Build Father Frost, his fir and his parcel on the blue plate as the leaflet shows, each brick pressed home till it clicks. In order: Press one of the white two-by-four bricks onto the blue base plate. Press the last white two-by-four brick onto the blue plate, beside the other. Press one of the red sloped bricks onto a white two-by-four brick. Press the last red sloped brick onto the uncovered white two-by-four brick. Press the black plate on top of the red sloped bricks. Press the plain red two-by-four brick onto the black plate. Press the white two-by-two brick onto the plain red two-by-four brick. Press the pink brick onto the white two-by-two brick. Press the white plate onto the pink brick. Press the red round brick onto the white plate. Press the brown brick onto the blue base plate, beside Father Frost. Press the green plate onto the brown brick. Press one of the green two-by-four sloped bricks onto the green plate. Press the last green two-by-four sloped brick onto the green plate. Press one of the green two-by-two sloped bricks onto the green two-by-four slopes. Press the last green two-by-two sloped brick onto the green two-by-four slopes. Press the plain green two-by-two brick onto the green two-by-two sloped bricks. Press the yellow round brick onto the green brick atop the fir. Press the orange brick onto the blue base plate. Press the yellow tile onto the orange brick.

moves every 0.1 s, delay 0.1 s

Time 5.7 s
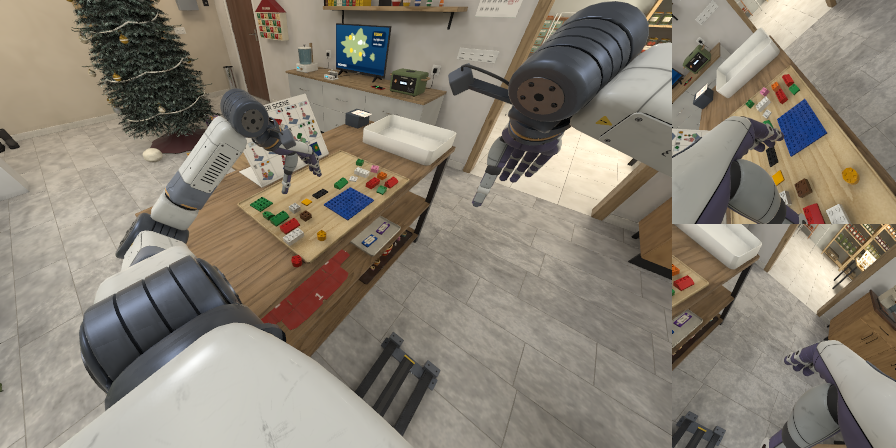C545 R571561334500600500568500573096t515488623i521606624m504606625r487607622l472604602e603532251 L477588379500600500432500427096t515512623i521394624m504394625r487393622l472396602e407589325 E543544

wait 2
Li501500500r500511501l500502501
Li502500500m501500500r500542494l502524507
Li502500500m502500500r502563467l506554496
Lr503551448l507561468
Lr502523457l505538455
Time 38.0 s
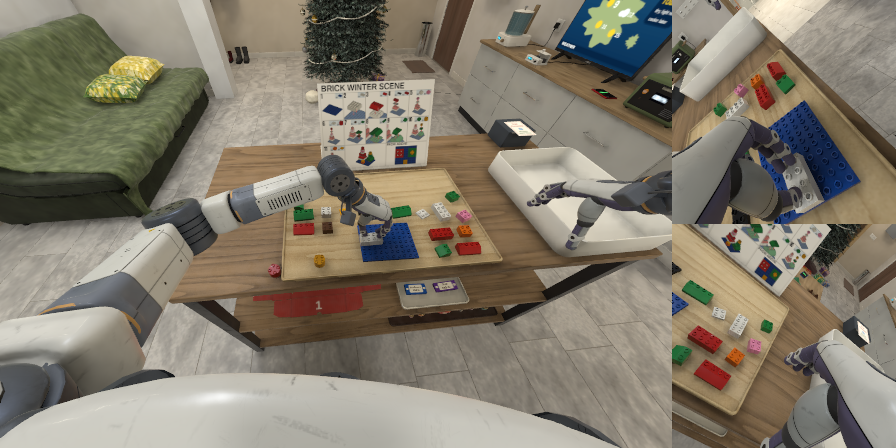C552 R617594324500600500491500600096t515488623i521606624m504606625r487607622l472604602e641551221 L526628342500600500400500494022t515473625i523435626m507437626r490460566l479461559e426587314 E505551

Lt501489497i499506498m500506498r500499499l500500499
Lt500501501i500499501m500498501r500500501l500500501
hold
Li501497501m500497501
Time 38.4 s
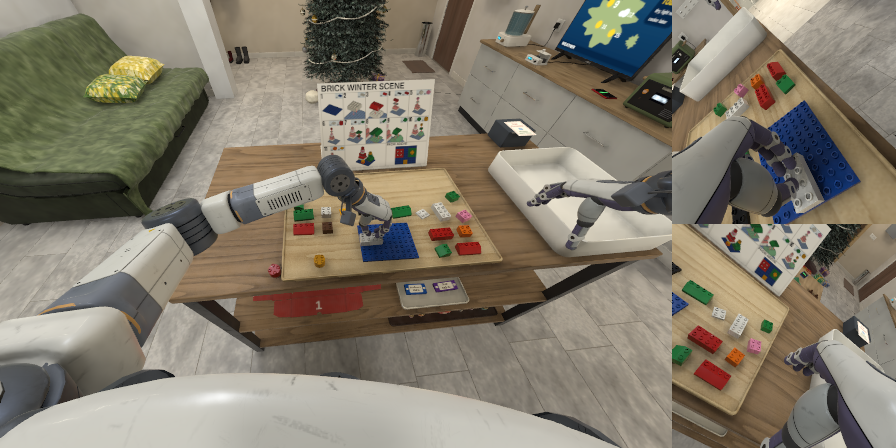C552 R617594324500600500491500600096t515488623i521606624m504606625r487607622l472604602e641551221 L526628342500600500400500494007t516463623i523441625m506441624r490459565l479461559e426587314 E505551

hold
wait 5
L500502500
L500505500
L500511500
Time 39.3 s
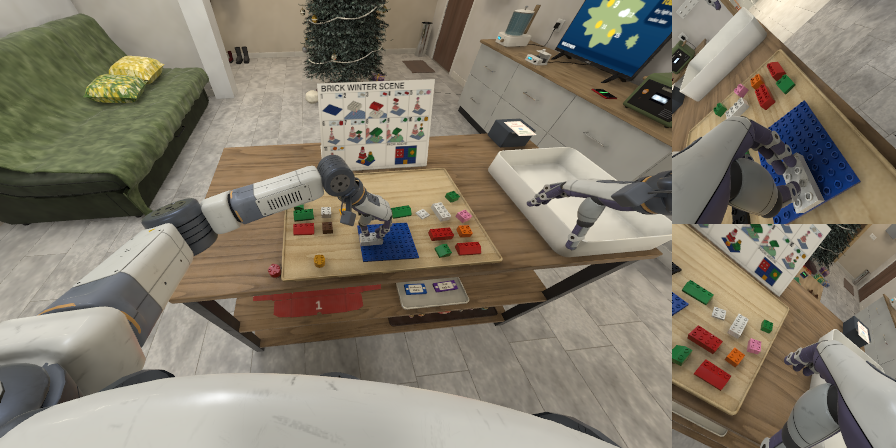C552 R617594324500600500491500600096t515488623i521606624m504606625r487607622l472604602e641551221 L526628342500600500400500494015t515468624i524438626m506438625r490460566l478461560e426587314 E505551

L500515500
L500518500
L499522500
L498522500
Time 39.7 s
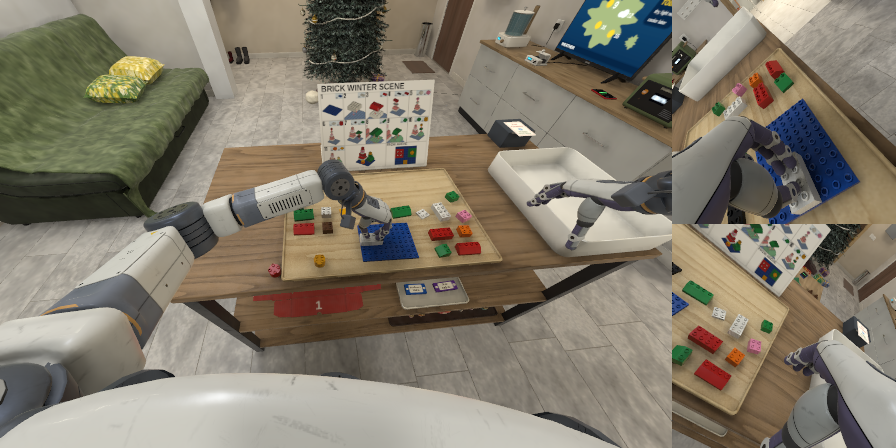C552 R617594325500600500491500600096t515488623i521606624m504606625r487607622l472604602e641551221 L527631342501600501400501494014t515468624i524440625m506439625r490460566l478461560e426589314 E505551

L498522501m500498501
L498517501i500497500e498503499
L498508501i500496501m500497502e498498501
L498497501t500499500
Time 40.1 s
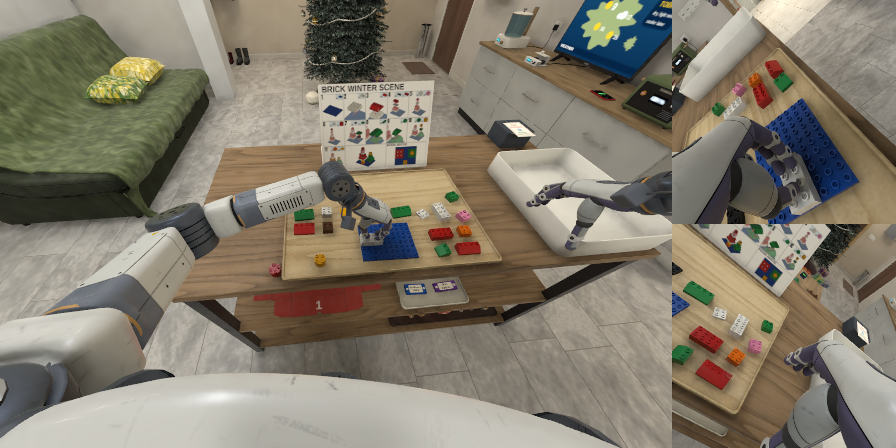C552 R617594325500600500491500600096t515488623i521606624m504606625r487607622l472604602e641551222 L527631343501600501400501494014t515469624i524440625m506440624r490460566l478461560e427589315 E505551

L498485501
L499480500
L500485499i500501500m500501500
L500494499m500501499
